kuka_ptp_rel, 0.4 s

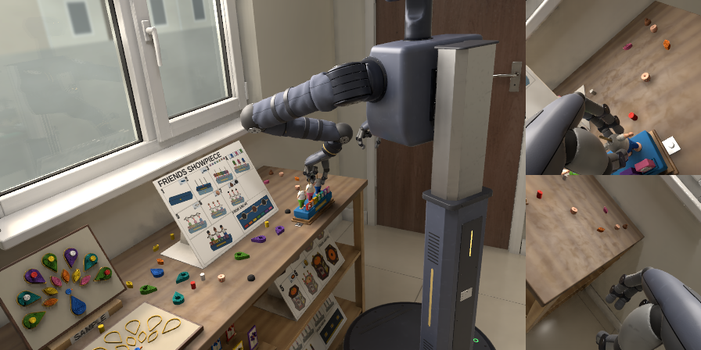R joints 60 59 -85 105 72 -38 -3, 499 -200 863, 0 0 -100, 64 77 0, 37, tips 15 21 124, 24 73 125, 6 73 125, -10 40 66, -21 40 59. L joints 70 33 -117 128 27 -102 137, 373 148 835, 0 2 -100, -85 -52 -2, 18, tips 16 -29 124, 24 -62 125, 6 -63 125, -10 -42 59, -22 -40 53. Torso joints 735. Base. Camera -859 914 1443, 85 -38 -36, -44 -89 -10

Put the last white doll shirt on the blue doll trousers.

R: PTP_REL {A1 0.00, A2 0.06, A3 0.01, A4 0.09, A5 -0.03, A6 0.00, A7 0.04}
R: GRIP(37.2)
L: PTP_REL {A1 -0.08, A2 -0.12, A3 0.01, A4 -0.13, A5 -0.04, A6 0.00, A7 0.02}
L: GRIP(20.8)
L: SET_thumb({thumb_x -0.2, thumb_y 7.4, thumb_z 1.3})
L: SET_index({index_x 0.4, index_y -3.3, index_z 0.8})
L: SET_middle({middle_x 0.0, middle_y -4.5, middle_z 1.0})
L: SET_ring({ring_x 0.1, ring_y 0.0, ring_z -1.0})
L: SET_little({little_x -0.3, little_y 0.0, little_z -1.1})
